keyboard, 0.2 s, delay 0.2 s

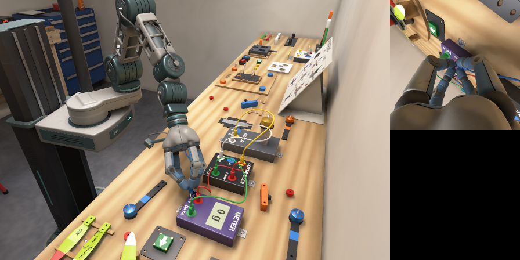R -12 500 498, 20 68 -71, 83 26 49, 11, tips 0 -14 157, 18 0 158, 0 16 158, -10 0 155. Base. Camera 570, 0 55 84, 100 -1 0

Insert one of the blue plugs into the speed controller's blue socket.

> d1 f2 z8 thumb 0 -2 0 index 2 0 0 middle 0 2 0 ring -2 0 0
